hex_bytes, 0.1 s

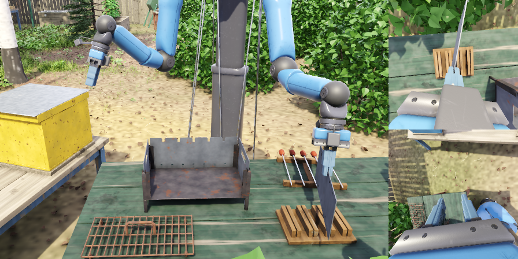R -395 347 1253, -29 92 -26, -9 25 96, 40. L 388 492 839, -7 94 -33, -98 1 21, 2. Base. Camera 687, 0 40 92, 100 -1 0

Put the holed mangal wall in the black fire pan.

80080080080080080092D86A9557CD79480B941FFF800800800
